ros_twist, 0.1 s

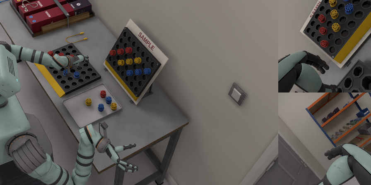R 387 -423 1234, 89 -45 -8, -46 -89 0, 81, tips 13 -10 103, 18 89 104, 3 90 105. L 553 378 907, 42 17 -89, -90 -7 -44, 37, tips 13 -14 104, 20 -64 105, 5 -64 105. Base. Camera -73 -952 2491, 40 49 -78, 85 -52 11

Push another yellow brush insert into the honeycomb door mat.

right_twist: {linear: {x: 0.000, y: 0.000, z: 0.000}, angular: {x: 0.00, y: 0.00, z: 0.00}}
right_gripper: {position: 0.081}
right_thumb: {thumb_x: 0.000, thumb_y: 0.000, thumb_z: 0.000}
right_index: {index_x: 0.000, index_y: 0.000, index_z: 0.000}
right_middle: {middle_x: 0.000, middle_y: 0.000, middle_z: 0.000}
left_twist: {linear: {x: 0.014, y: -0.229, z: 0.004}, angular: {x: -0.01, y: -0.13, z: -0.25}}
left_gripper: {position: 0.037}
left_thumb: {thumb_x: 0.000, thumb_y: 0.000, thumb_z: 0.000}
left_index: {index_x: 0.000, index_y: 0.000, index_z: 0.000}
left_middle: {middle_x: 0.000, middle_y: 0.000, middle_z: 0.000}
cmd_vel: {linear: {x: 0.000, y: 0.000}, angular: {z: 0.00}}
